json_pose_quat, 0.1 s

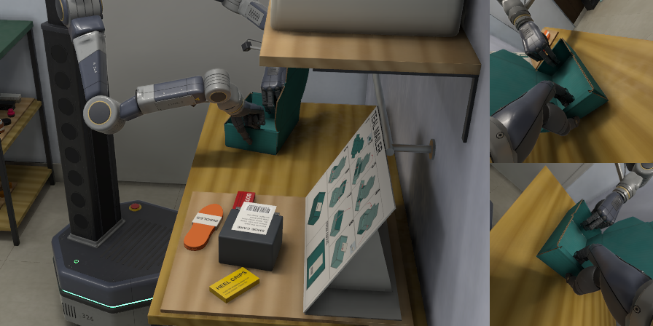R 524 -90 36, 30 2 -95, -6 100 0, 4, tips 16 44 121, 24 62 125, 7 63 125, -10 41 48, -22 42 51. L 500 128 34, 17 5 -98, -13 99 3, 17, tips 15 -31 124, 23 -63 125, 6 -62 124, -10 -42 59, -21 -41 54. Base. Camera 1251 -1683 985, -37 78 -50, 90 43 1
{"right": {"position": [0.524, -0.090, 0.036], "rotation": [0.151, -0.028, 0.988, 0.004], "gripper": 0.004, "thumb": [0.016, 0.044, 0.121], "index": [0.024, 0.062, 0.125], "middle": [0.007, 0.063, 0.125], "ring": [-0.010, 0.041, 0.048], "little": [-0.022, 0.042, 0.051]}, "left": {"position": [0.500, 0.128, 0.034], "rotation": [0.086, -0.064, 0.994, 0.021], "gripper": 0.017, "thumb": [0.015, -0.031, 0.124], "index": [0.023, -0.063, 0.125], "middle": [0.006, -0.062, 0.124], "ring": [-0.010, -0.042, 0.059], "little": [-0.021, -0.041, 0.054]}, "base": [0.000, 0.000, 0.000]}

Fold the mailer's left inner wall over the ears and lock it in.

{"right": {"position": [0.522, -0.089, 0.024], "rotation": [0.139, -0.035, 0.990, -0.010], "gripper": 0.000, "thumb": [0.019, 0.065, 0.109], "index": [0.022, 0.046, 0.118], "middle": [0.006, 0.047, 0.117], "ring": [-0.010, 0.043, 0.056]}, "left": {"position": [0.501, 0.126, 0.034], "rotation": [0.085, -0.063, 0.994, 0.019], "gripper": 0.001, "thumb": [0.018, -0.056, 0.115], "index": [0.022, -0.052, 0.122], "middle": [0.005, -0.055, 0.121], "ring": [-0.011, -0.042, 0.058]}}
